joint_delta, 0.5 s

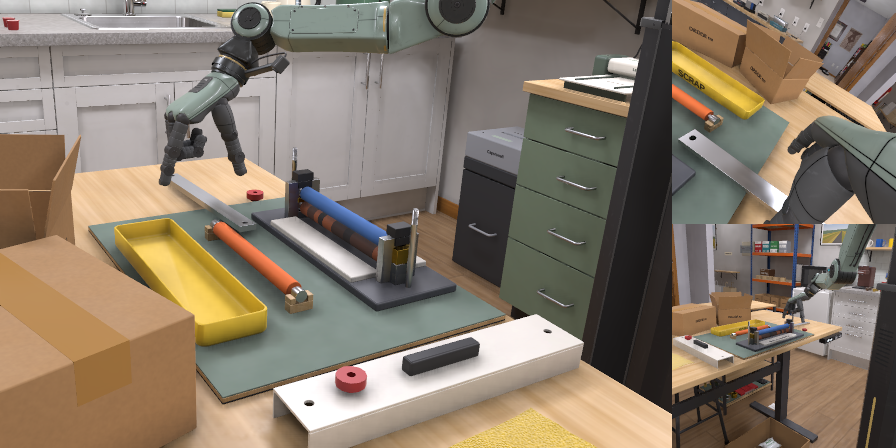R joints 19 29 56 34 -66 -51, 707 -88 60, -5 13 -99, 90 44 1, 82, tips 19 -13 147, 19 125 148, 8 52 90, -14 49 80. Torso joints 769. Base. Camera 714 1079 421, -19 -91 -36, -98 18 5

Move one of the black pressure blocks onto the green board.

R482453666467412582477t500516501i500482502m500500500r500500500 B500500500
